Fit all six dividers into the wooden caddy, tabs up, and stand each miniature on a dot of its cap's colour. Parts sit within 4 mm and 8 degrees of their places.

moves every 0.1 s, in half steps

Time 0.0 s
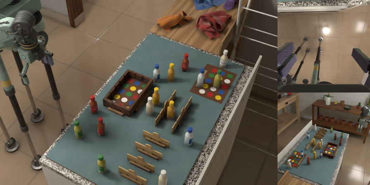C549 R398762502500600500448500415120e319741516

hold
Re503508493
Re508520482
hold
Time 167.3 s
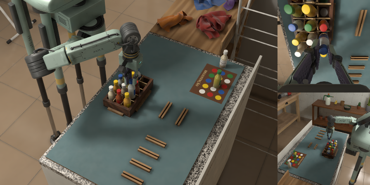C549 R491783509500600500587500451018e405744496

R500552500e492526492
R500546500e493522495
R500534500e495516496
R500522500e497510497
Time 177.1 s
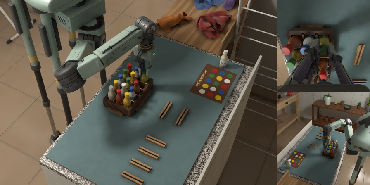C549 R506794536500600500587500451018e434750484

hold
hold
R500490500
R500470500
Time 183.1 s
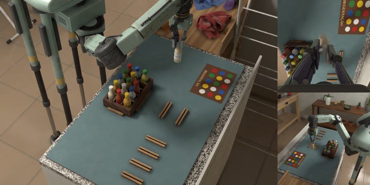C549 R540761544501600500587499451018e473732496

R400502455e408520461
R400502455e408524467
R399500457e408528471
R402500456e405528477
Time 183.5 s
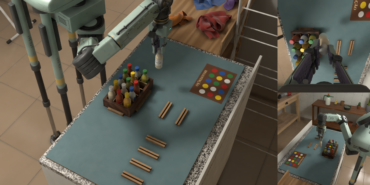C549 R519762535501600500587499450018e453737489

R407502458e394510494
R416504462e395506501
R436508472e416502508
R460514483e436496512
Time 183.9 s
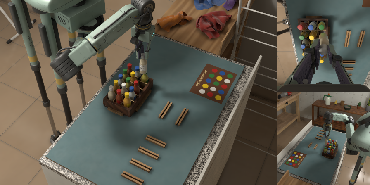C549 R504762528501600500587499450018e432740488

R480516491e463494510
R493510497
R498504499
hold
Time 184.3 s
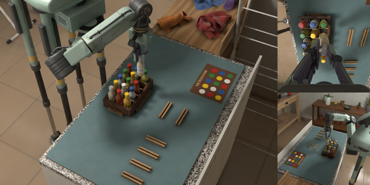C549 R501765527500600500587500451018e427739490

hold
R500500500
R500504500
R501518498
R501536498
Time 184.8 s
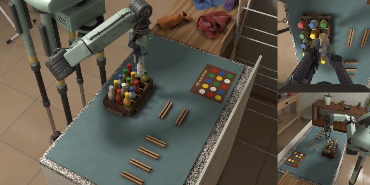C549 R501767527500600500587500450018e427740489

R501554498
R501564498e491528492
R500562500
R500558500500500500500
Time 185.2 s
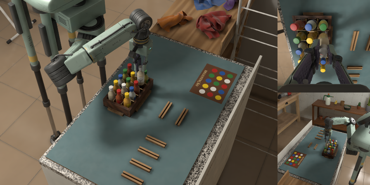C549 R501781527500600500587500451018e425746487

R500556500e492524492
R500552500e484504502
R500544500e478488510
R500534500e483490508
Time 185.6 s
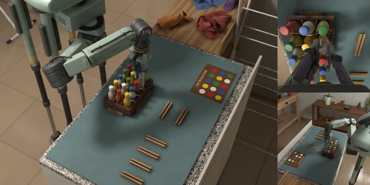C549 R501790527500600500587500451018e422748487

R500522500
R500514500
R500506500
R500502500
hold
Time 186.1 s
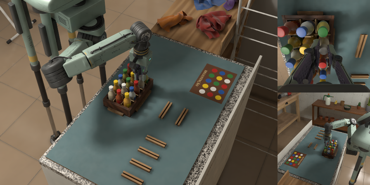C549 R501794527500600500587500451018e421748487

hold
R500500500500500500510
R500500500500500500509
hold
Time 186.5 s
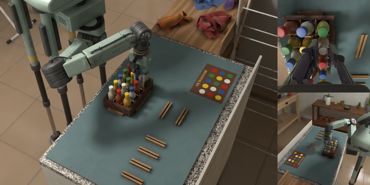C549 R501794527500600500587500451027e421748487

hold
R500492500
R500474500
R498456499
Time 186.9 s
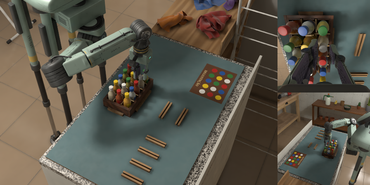C549 R501790527500600500587500450027e422747488

R496442498e500474511
R488436493500500500540e490474513
R475432483499500502540e479482513
R463438475500500500540e466494514
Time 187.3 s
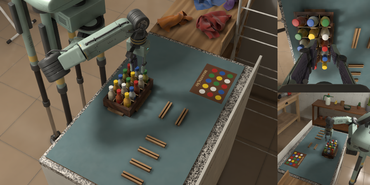C549 R498776524500600500587500450036e419743490

R452442469500500500540e457502514
R448450465502500501540e445496522
R446458464501500503540e437484534
R454468470499500502533e444484535
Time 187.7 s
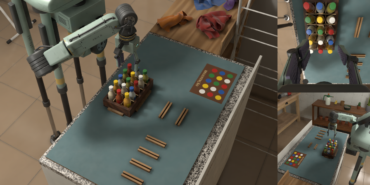C549 R486766517500600501587500450070e408742495

R466478479e460488526
R480488485e474488519
R489494491e481486518
R495496496e487488514
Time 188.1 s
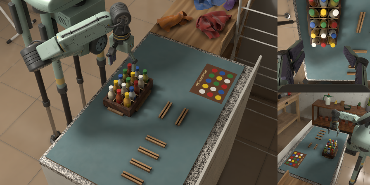C549 R482764515500600500587500451090e402739500

R498498499
hold
hold
hold
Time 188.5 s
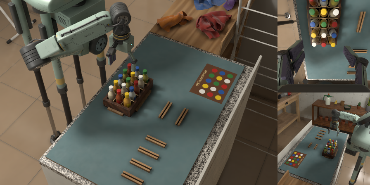C549 R482763515500600500587500451090e401738501

hold
hold
hold
hold
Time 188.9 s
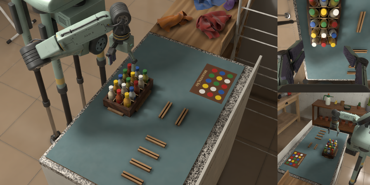C549 R482763515500600500587500451090e401738501

done
